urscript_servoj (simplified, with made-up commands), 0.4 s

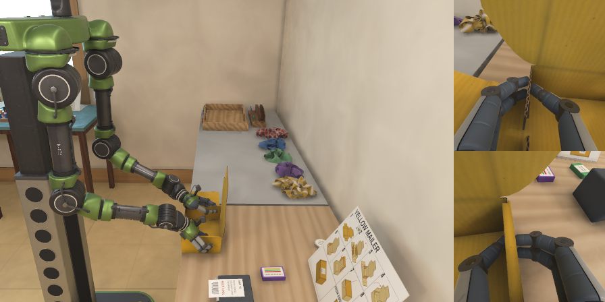R joints -12 -10 85 31 -31 69, 532 -149 853, 70 -27 -66, -15 -96 22, 11, tips 0 -41 148, 12 -12 126, -12 -14 129. L joints -10 -10 76 94 -31 0, 546 107 876, 91 0 -42, 1 -100 1, 0, tips 0 6 144, 12 -7 146, -12 -8 146. Torso joints 775. Base. Camera 535 -1234 1739, 4 92 -39, 100 -3 3
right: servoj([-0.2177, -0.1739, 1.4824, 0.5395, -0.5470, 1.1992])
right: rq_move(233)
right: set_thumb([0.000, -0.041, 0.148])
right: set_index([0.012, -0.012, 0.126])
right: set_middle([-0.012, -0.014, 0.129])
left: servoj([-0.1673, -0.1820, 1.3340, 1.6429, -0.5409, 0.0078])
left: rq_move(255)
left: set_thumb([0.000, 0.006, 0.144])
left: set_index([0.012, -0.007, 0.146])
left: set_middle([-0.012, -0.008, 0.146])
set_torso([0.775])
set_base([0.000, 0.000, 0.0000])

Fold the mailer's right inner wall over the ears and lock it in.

right: servoj([-0.2291, -0.1688, 1.4510, 0.5264, -0.4931, 1.1954])
right: rq_move(255)
right: set_thumb([0.000, -0.031, 0.146])
right: set_index([0.012, -0.017, 0.122])
right: set_middle([-0.012, -0.017, 0.126])
left: servoj([-0.1652, -0.1753, 1.3218, 1.6535, -0.5428, -0.0059])
left: rq_move(207)
left: set_thumb([0.000, 0.030, 0.149])
left: set_index([0.012, -0.016, 0.145])
left: set_middle([-0.012, -0.016, 0.145])
set_base([0.000, 0.000, -0.0002])
